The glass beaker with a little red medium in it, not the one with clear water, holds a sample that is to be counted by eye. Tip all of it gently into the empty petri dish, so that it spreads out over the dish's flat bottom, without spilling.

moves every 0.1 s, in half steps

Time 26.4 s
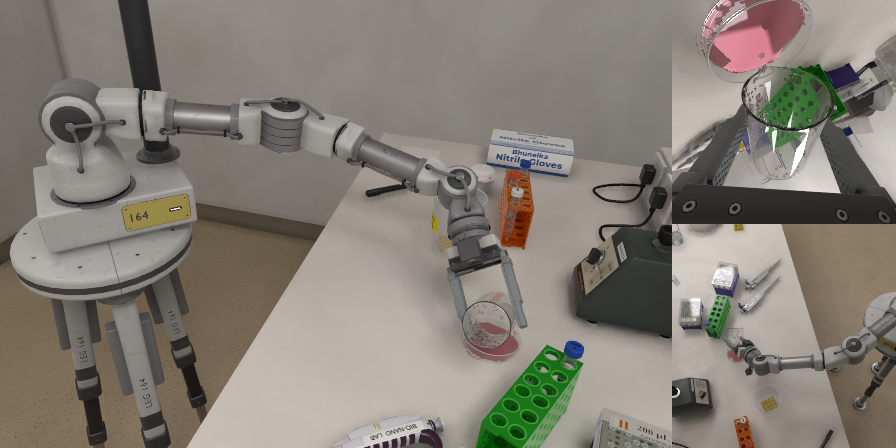C531 R563637396514552416584448482070e478589485

R500500500
hold
hold
R500500500
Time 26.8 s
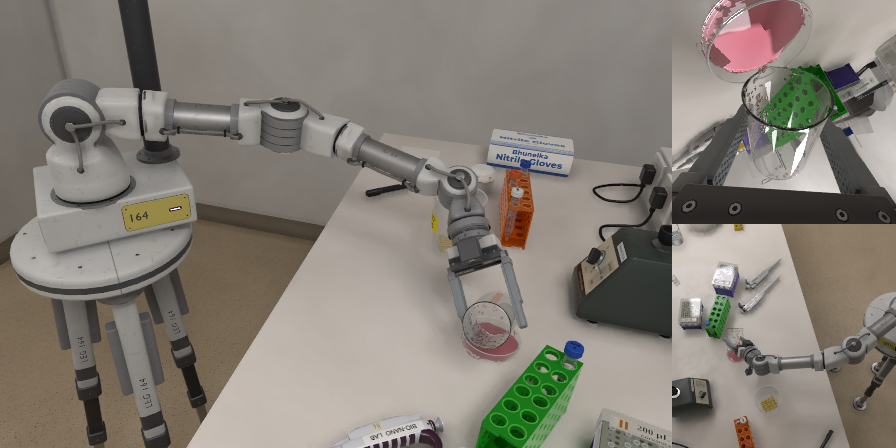C531 R563637396514552416584448482070e478589484

hold
hold
hold
hold
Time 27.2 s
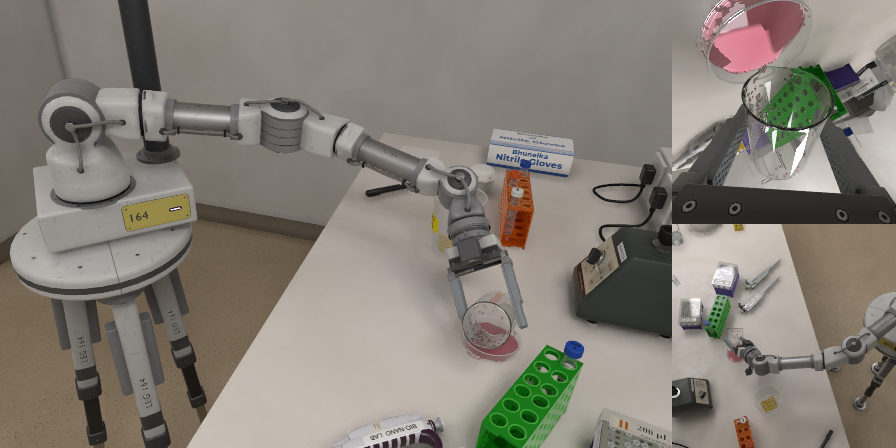C531 R563637396514552416584448482070e478589484

R500500500502500498500
R500502498506500496500
R498504496515500491500
R497506492523500488500
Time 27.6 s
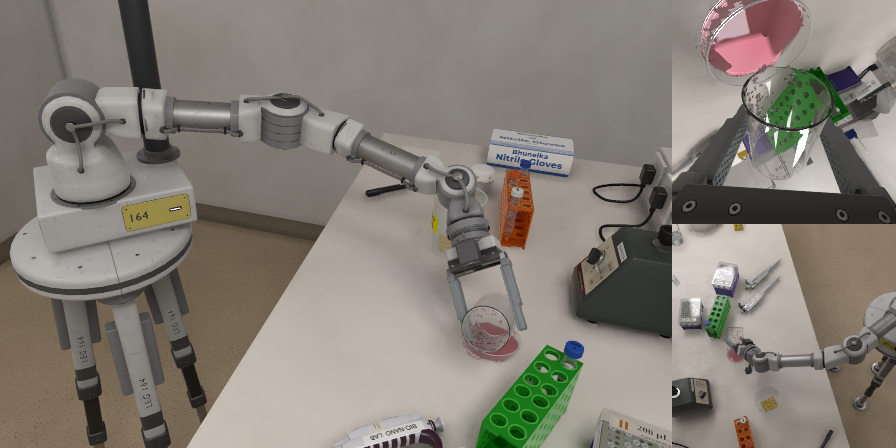C531 R563637396516557419581446478070e478587485

R495508490529500484500
R495512490533500481500
R495510492534500479500
R495506492537500481500e500438476
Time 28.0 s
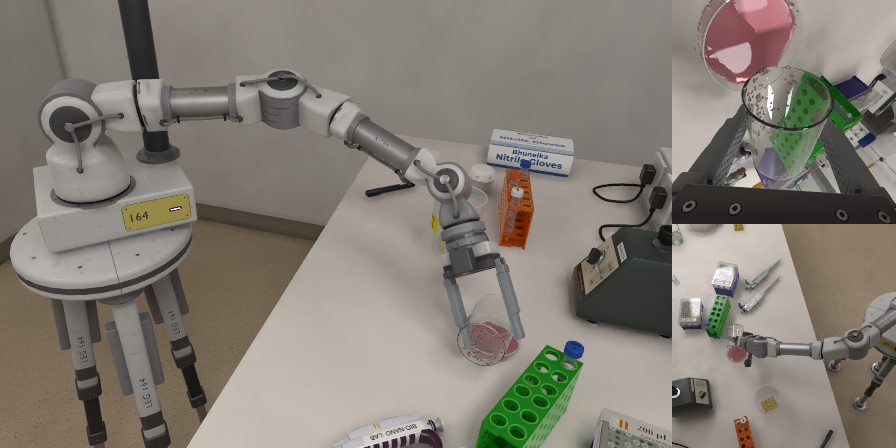C531 R562640394524571434574443465070e478577484

R496504494537500481500
R496502494535500481500
R496500494534500479500
R498498496536500479500
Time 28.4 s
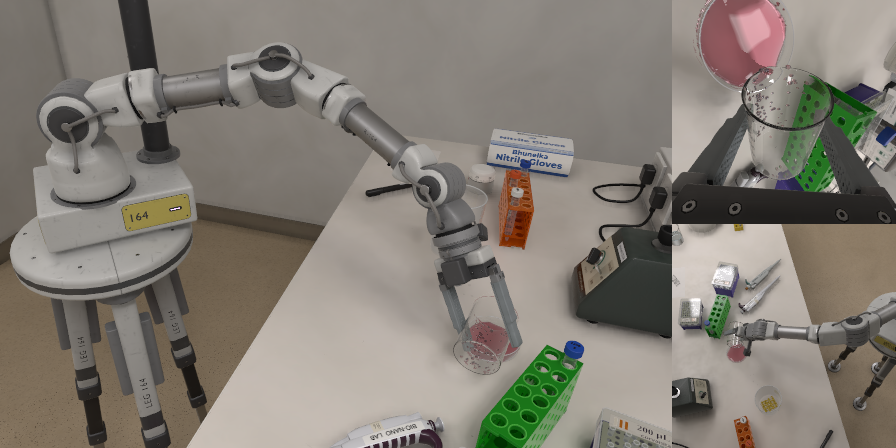C531 R562640393535581453566443451070e477564476

R500496498536500479500
R500494500535500481500
R498490500535500481500
R496486500535500481500
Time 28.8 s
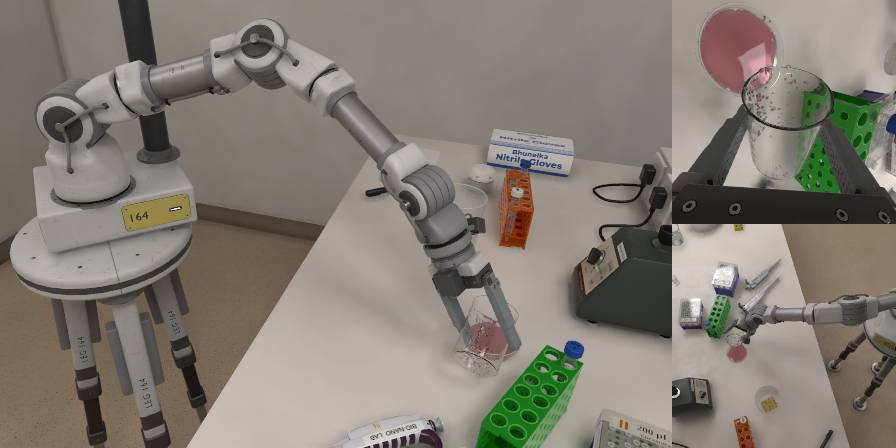C531 R561639393546585473559448438070e474552464

R492482501534498479500
R482478501537498481500
R460474499537496481500
R440472499537494483500e450442430
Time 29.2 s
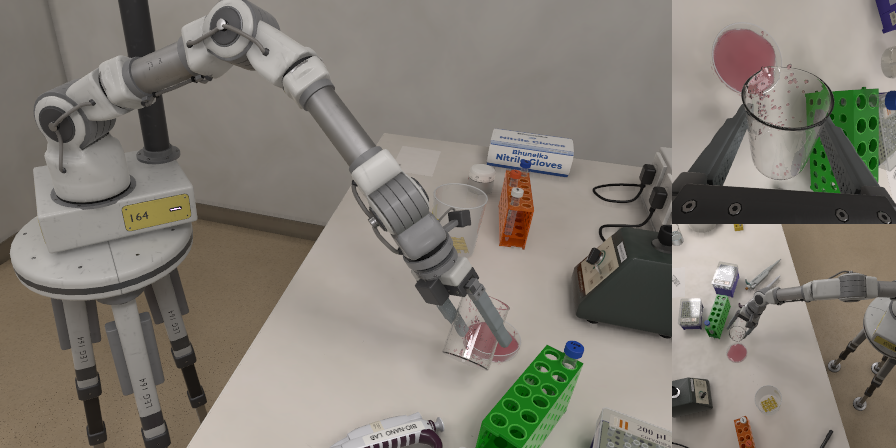C531 R556634393557582494554458427070e467541449

R415472497537492485500e442442430
R401474496537490485500e439448433
R393476494535490485500
R389478495535490485500
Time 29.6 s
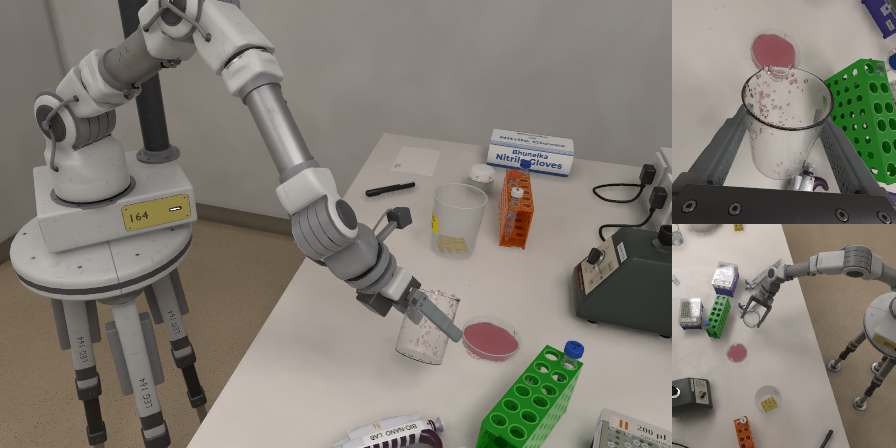C531 R537629392565574517554470421070e456531436

R387482495535488487500
R387484493535488487500
R385490491537488487500
R385494493537488485500e457516433
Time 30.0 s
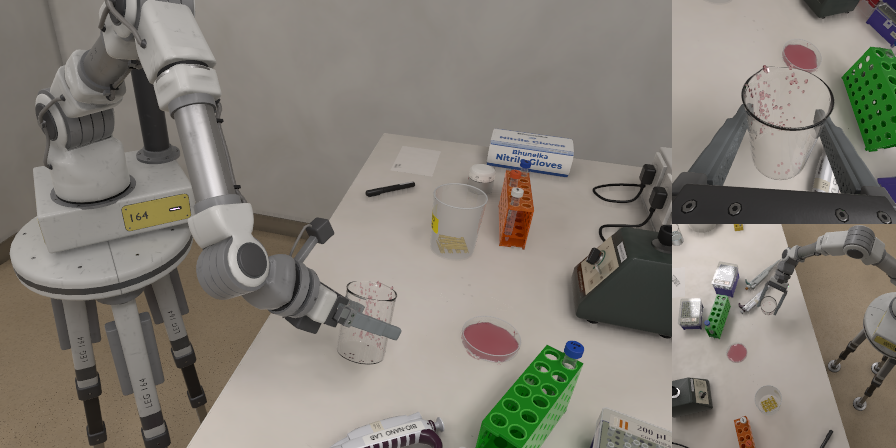C531 R518626391570562536557482420070e444528423

R385504493535488487500e461530433
R389514493535490487500e463542431
R399530492533490487500
R417542494527492490500
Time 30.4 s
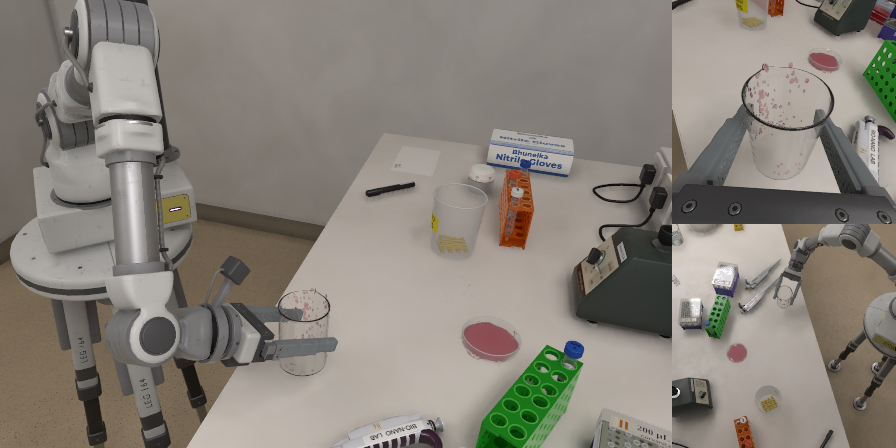C531 R494629389572543555562496422070e436535409

R448548496518494495500
R470548498510496497500
R486542499
R494534498
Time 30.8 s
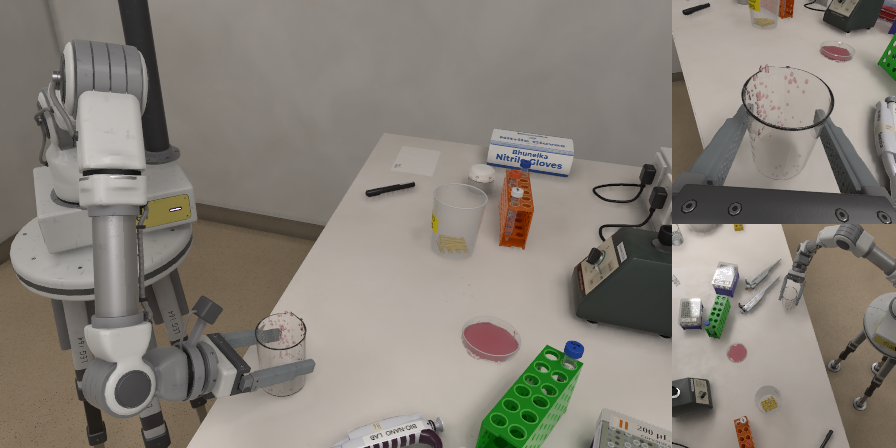C531 R488638388571537559564500423070e434545401

R498522500
R500516500
hold
hold
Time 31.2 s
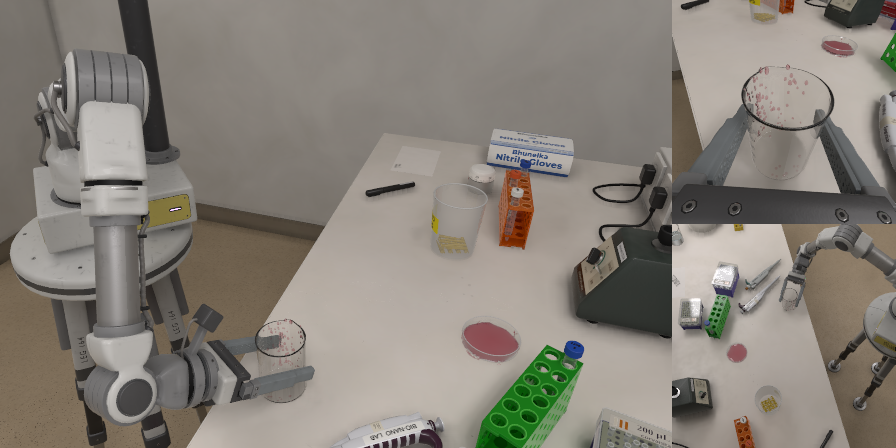C531 R488641388571538559564500423070e434548400

hold
R500500500500500500511
hold
hold
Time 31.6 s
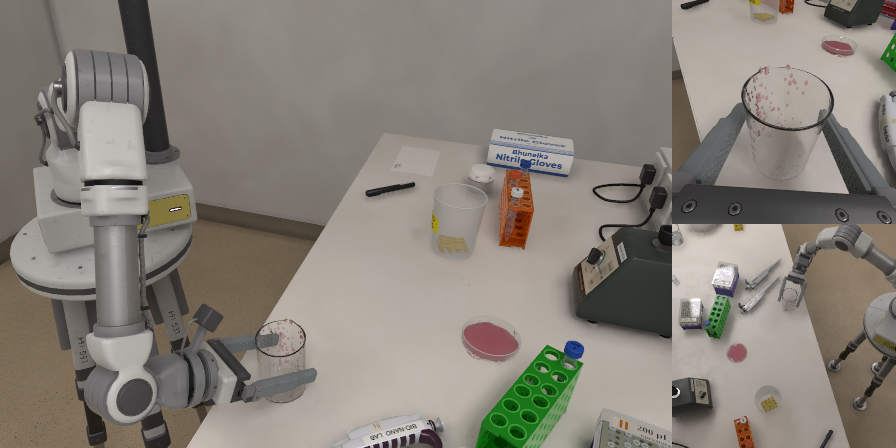C531 R488641388571538559564500423080e434548400

hold
R498498498
R491494493
R479488482
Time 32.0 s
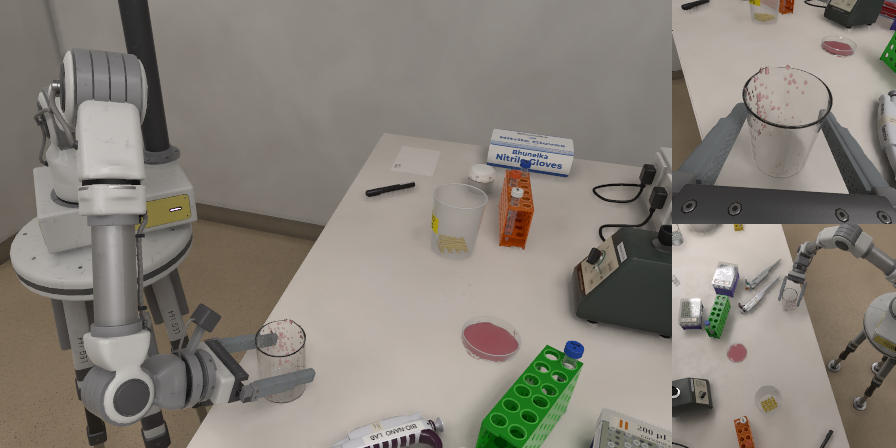C531 R487640387571538559564500423080e434547400

R466480471
R453472462e479494490
R449466458
R447462458
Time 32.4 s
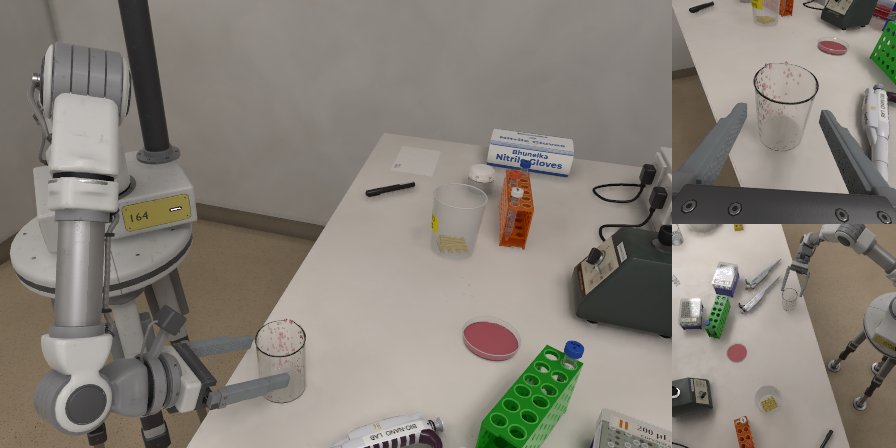C531 R478634380571538559564500423080e430546398

R449456458
R455452463
R461450469
R470454476
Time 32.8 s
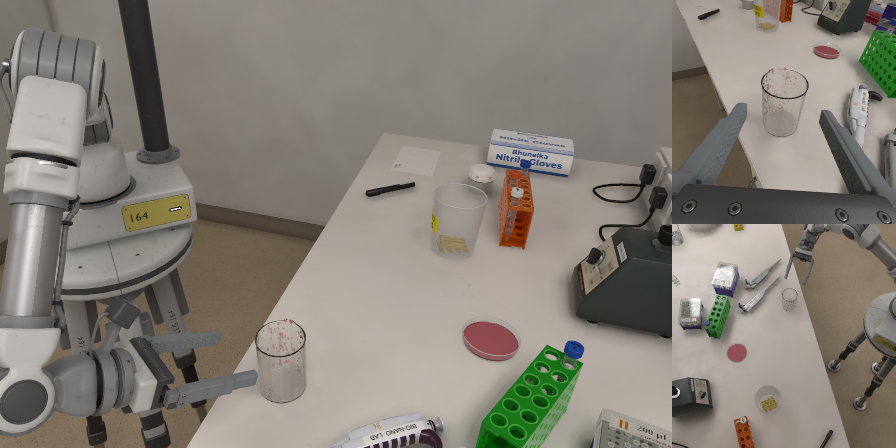C531 R469625373571538559564500423080e424542397

R481466485
R493480492
R498492498
hold
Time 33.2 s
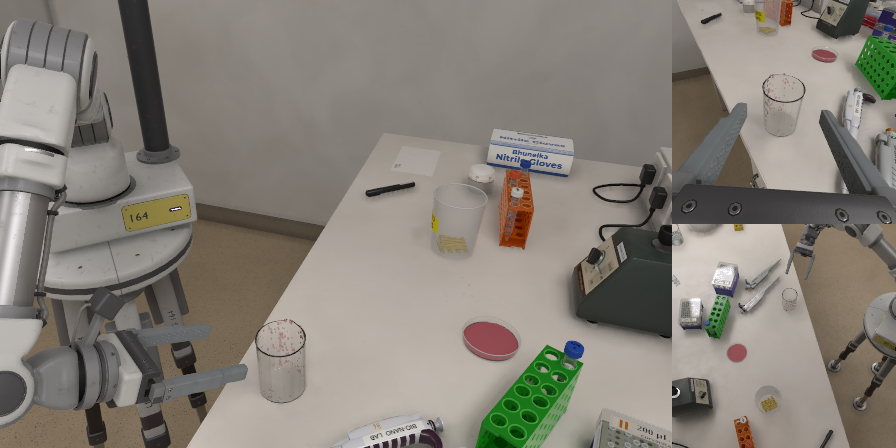C531 R467621371571538559564500423080e422540397

hold
hold
hold
hold
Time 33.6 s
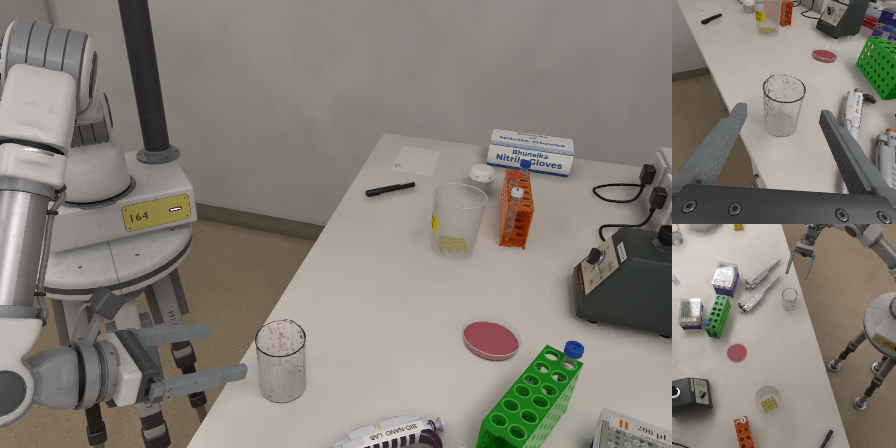C531 R467621371571538559564500423080e422540397

hold
hold
hold
hold
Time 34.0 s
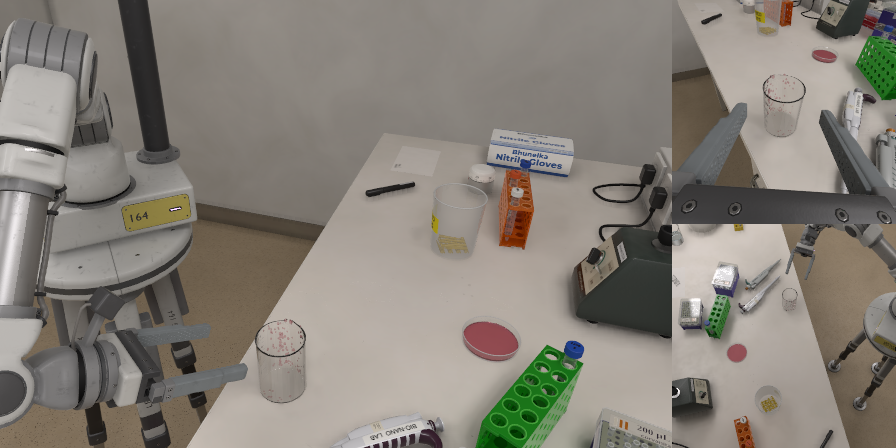C531 R468621371571538559564500423080e422540397

hold
hold
hold
hold
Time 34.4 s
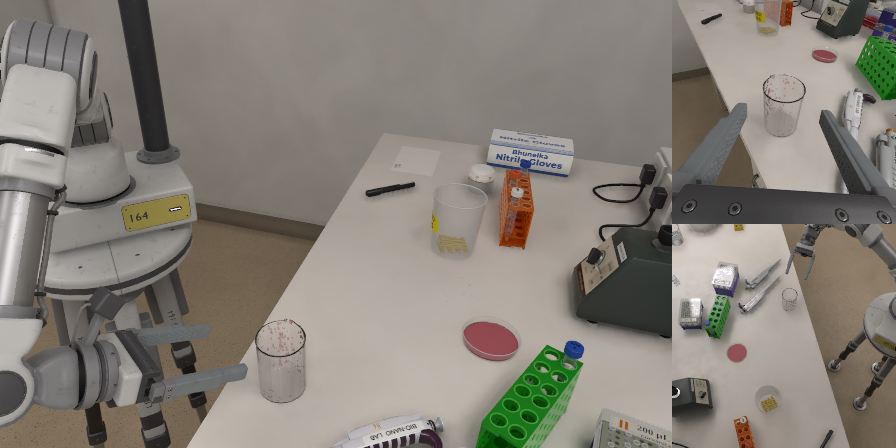C531 R468621371571538559564500423080e422540397

hold
hold
hold
hold
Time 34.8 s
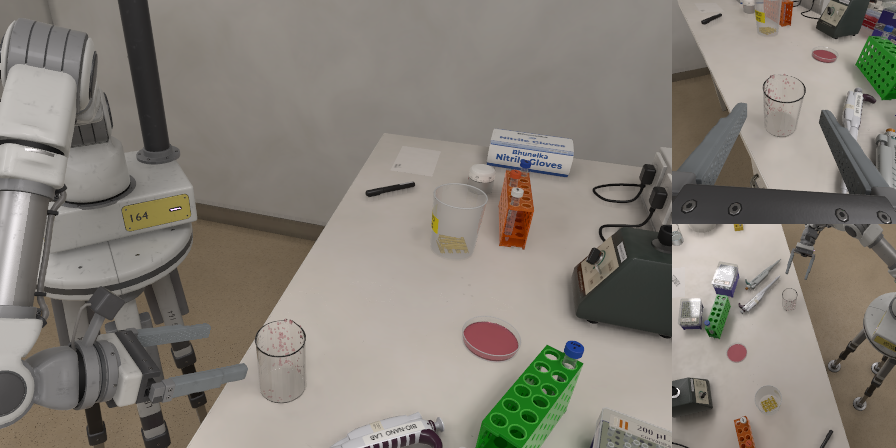C531 R468621371571538559564500423080e422540397

done
